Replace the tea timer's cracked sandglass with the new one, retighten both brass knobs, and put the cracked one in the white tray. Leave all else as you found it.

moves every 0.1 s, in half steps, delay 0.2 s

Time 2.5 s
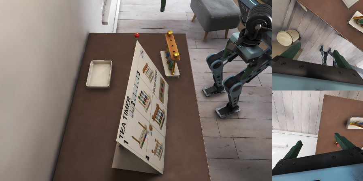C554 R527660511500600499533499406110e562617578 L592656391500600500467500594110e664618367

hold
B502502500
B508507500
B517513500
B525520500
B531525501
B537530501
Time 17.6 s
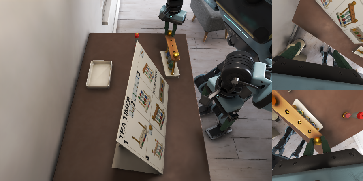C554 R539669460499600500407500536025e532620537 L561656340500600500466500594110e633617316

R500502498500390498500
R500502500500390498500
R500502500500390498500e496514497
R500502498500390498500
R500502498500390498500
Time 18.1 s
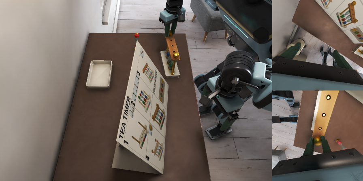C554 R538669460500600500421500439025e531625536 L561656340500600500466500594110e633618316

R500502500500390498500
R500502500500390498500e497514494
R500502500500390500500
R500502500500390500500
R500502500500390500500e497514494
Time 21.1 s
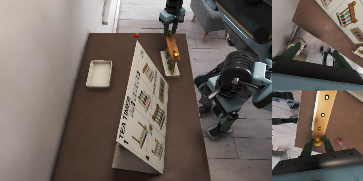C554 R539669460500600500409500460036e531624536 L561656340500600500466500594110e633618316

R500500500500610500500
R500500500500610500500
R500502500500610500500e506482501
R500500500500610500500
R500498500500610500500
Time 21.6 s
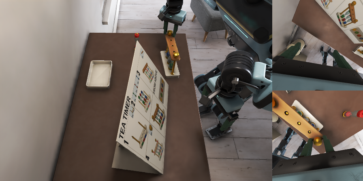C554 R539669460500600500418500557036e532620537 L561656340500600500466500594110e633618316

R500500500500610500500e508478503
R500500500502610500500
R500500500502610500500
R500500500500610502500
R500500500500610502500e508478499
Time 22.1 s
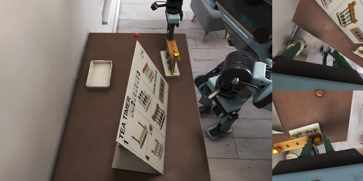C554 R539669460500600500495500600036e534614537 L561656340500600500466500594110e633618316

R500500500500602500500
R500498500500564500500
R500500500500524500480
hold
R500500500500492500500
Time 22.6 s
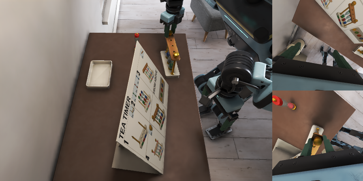C554 R538669460500600500575500566036e535610537 L561656339500600500466500594110e633617316

R500500500500454500500
R500500500500414500500e496512501
R500500500500394498500
R500500500500390498500
R500500500500390500500
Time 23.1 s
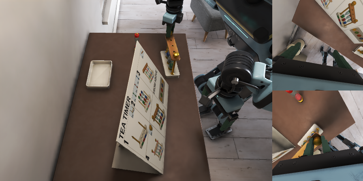C554 R539669460500600500551500586025e535611537 L561656340500600500466500594110e633618316

R500500500500390500500e494516499
R500500500500390500500
R500500500500390500500
R500500500500390500500e496514499
R500500500500390498500
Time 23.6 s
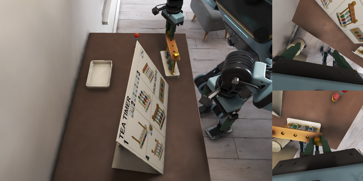C554 R539669460499600500445500583025e533617537 L561656340500600500466500594110e633617316

R500500498500390498500
R500500498500390500500
R500500498500388500500e496512499
R500500498500390498500
R500500498500390498500
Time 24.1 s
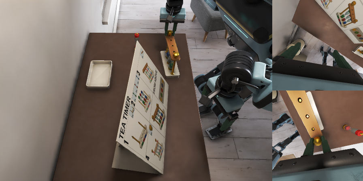C554 R538669460500600500400500496025e531622536 L561656340500600500466500594110e633618316

R500500500500390498500
R500500498500390498500e496512497
R500500498500390498500
R500500498500390498500
R500500500500390498500
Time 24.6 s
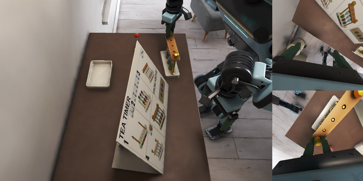C554 R538669460500600500451500413025e530626536 L561656340500600500466500594110e633618316

R502500500500390498500e497514496
R502500500500390500500
R500502498500390500500
R500502500500390498500e497514494
R500502500500388500500
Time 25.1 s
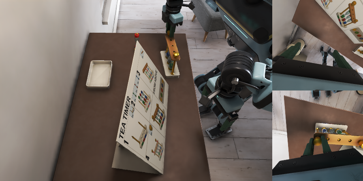C554 R538669460500600500548500412025e529630535 L561656339500600500466500594110e633618316

R500502500500396500500
R500502500500436500500e500502498
R500502500500476500500
hold
hold
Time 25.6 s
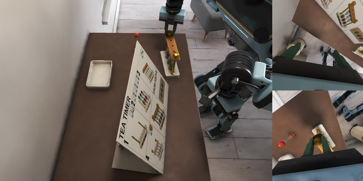C554 R538669460500600500596500474025e529633534 L561656340500600500466500594110e633617316

R500500500
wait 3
R500500500500500500511
R502502500500508500500
R502502500500546500500
R500500500500586500500
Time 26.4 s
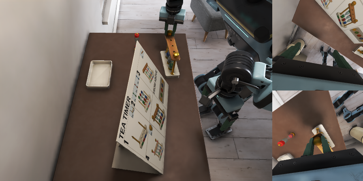C554 R538669460500600500597500474027e529633534 L561656340500600500466500594110e633617316

R500498500500606500500e503482506
R500500500500610500500
R500500500500612500500
R500500500500610500500
R498500500500610500500e501484504
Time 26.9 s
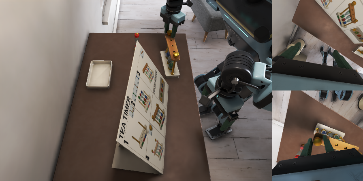C554 R539669460500600500555500416036e529630535 L561656340500600500466500594110e633617316

R500500500500610500500
R500498500500610500500e505478505
R500500500500610500500
R500500500500610502500
R500500500500610502500
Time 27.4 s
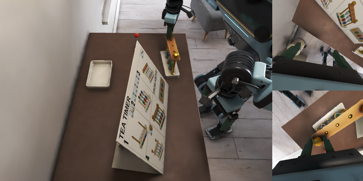C554 R539669460500600500457500410036e530626536 L561656340500600500466500594110e633617316

R500500500500610500500e504484501
R500500500500610500500
R500500500500610500500e506480503
R500500500500610500500
R500498500500610500500
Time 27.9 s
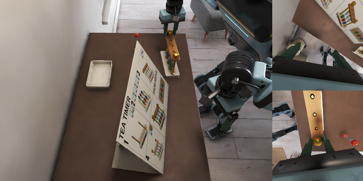C554 R539669460500600500401500489036e531623536 L561656340500600500466500594110e633617316

R500498500500610502500e506480501
R500500500500610502500
R500500500500610500500
R500500500500610500500e506480501
R500500500500610500500
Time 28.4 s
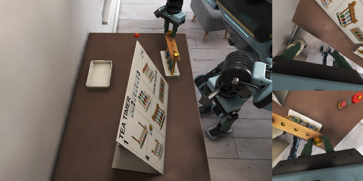C554 R539669460499600500439500579036e532618537 L561656340500600500466500594110e633617316

R500500500500610500500
R500500500500610500500e508478499
R500500500500610500500
R500500500500602500500
R500500500500566500500
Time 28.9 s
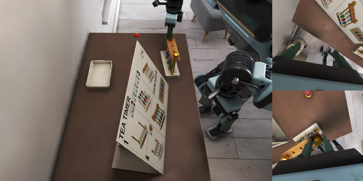C554 R539669460500600500536500593036e534613537 L561656340500600500466500594110e633617316

R500498500500524500480
hold
R500500500500492500500
R500500500500454500500
R500500500500414500500e496510499
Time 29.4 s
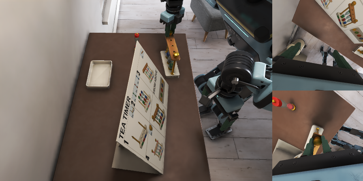C554 R539669460500600500576500565025e535611537 L561656339500600500466500594110e633617316

R500500500500394500500
R500500500500390500500
R500500500500390500500
R500500500500390500500e494518499
R500500500500390500500
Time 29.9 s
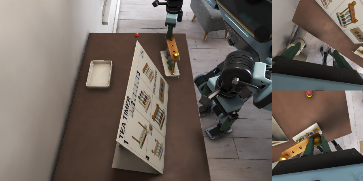C554 R539669460500600500513500599025e534614537 L561656340500600500466500594110e633617316

R500500500500390500500e496514501
R500500500500390500500
R500500500500390500500
R500500500500390498500e495518495
R500500500500390498500
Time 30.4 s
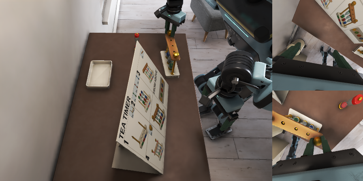C554 R539669460499600500422500563025e532619537 L561656340500600500466500594110e633617316

R500500500500390500500
R500500498500390500500e496512497
R500502498500390498500
R500502500500390498500
R500502500500390498500e497514496
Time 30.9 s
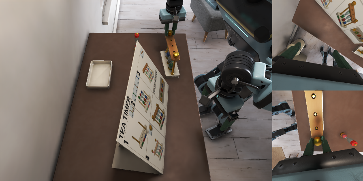C554 R538669460500600500406500467025e531624536 L561656340500600500466500594110e633617316

R502502500500390498500
R502502500500390498500
R502502500500390498500e497514496
R502502500500388498500
R502502500500390498500
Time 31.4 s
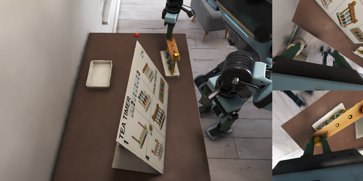C554 R538669460500600500478500402025e530628536 L561656339500600500466500594110e633617316

R502502500500390498500e497516496
R502502500500390500500
R500502500500390500500e499508496
R500502500500396498500
R500502500500434500500
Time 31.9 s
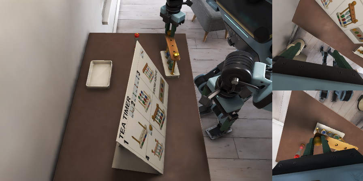C554 R539669460500600500572500430025e529632535 L561656339500600500466500594110e633617316

hold
hold
hold
R500502500500500500511
R500502500500508500500
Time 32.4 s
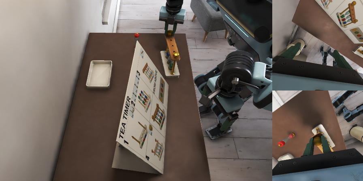C554 R538669460500600500596500473025e529633534 L561656340500600500466500594110e633617316

R500502500500546500500
R500500500500586500500
R502500500500606500500e504482503
R500500500500610500500
R500498500500610500500
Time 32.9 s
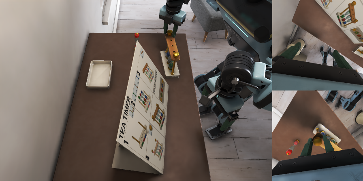C554 R539669460500600500577500436036e529633535 L561656340500600500466500594110e633617316

R500500500500610500500e502486502
R500498500500610500500
R500500500500608500500
R500498500500608500500e504484503
R500500500500610500500
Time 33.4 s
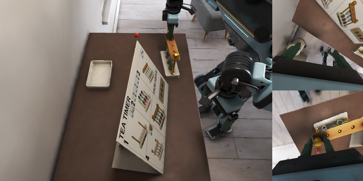C554 R539669460500600500486500401036e530628535 L561656339500600500466500594110e633617316

R500500500500610500500e506478503
R500502500500610500500
R498500500500610502500
R500500500500608502500
R500500500500608500500e505480505
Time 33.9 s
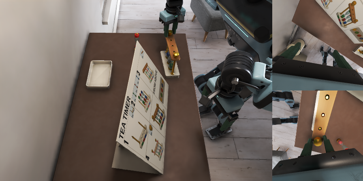C554 R539669460500600500413500451036e531624536 L561656339500600500466500594110e633617316

R500498500500610500500
R500498500500610500500
R500500500500610500500
R500502500500610500500e506480499
R500500500500610500500
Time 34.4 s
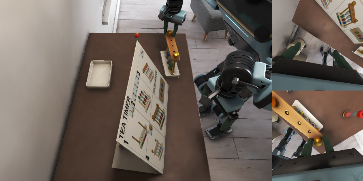C554 R539669460500600500412500547036e532620537 L561656340500600500466500594110e633617316

R500498500500608502500
R500500500500608500500
R500500500500610500500e508476499
R500500500500610500500
R500500500502610500500
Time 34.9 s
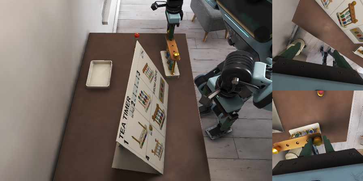C554 R539669460500600500504500600036e533616537 L561656340500600500466500594110e633617316

R500500500500602500500
R500500500500564500500
R500498500500524500480
hold
R500500500500492500500
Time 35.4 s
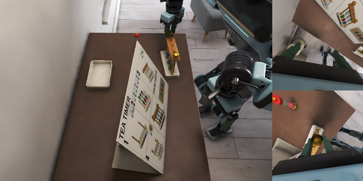C554 R539669460500600500574500567034e535611537 L561656340500600500466500594110e633617316

R500500500500454500500e500500500
R500500500500412500500
R500500500500394500500
R500500500500390500500
R500500500500390500500e494518499
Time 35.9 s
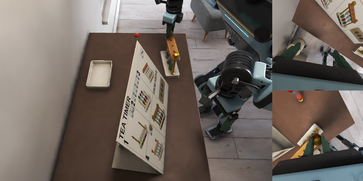C554 R539669460500600500540500592025e534612537 L561656340500600500466500594110e633617316

R500500500500390500500
R500500500500390500500
R500500500500390500500e494518497
R500500498500392500500
R500500498500392498500e494516497
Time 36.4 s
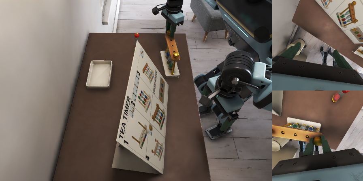C554 R539669460499600500443500582025e533618537 L561656340500600500466500594110e633617316

R500500498500390498500
R500500498500390500500e496512497
R500500498500390500500
R500500498500390498500
R500500498500390498500
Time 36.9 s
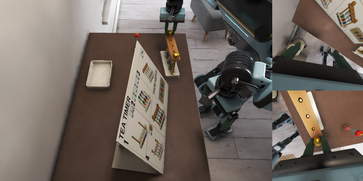C554 R538669460500600500400500495025e531622537 L561656340500600500466500594110e633617316

R502500498500390500500e496514497
R502500498500390498500
R502502498500390498500e496514497
R500502498500390498500
R500502498500390498500
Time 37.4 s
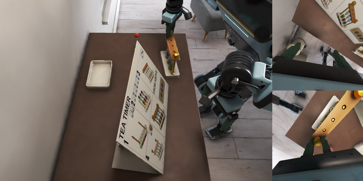C554 R539669460500600500451500413025e530626536 L561656340500600500466500594110e633617316

R500502498500390498500e496514497
R500502500500390500500
R502502500500390500500
R502502500500390500500e499508496
R500502500500390500500
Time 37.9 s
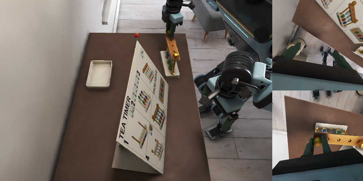C554 R538669460500600500540500408025e529630535 L561656339500600500466500594110e633617316

R500500500500398498500
R500498500500436498500
R500496500500476500500
R500494500
hold
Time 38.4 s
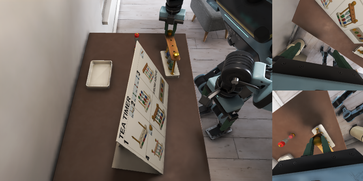C554 R539669460501600500596499474025e529633534 L561656340500600500466500594110e633617316

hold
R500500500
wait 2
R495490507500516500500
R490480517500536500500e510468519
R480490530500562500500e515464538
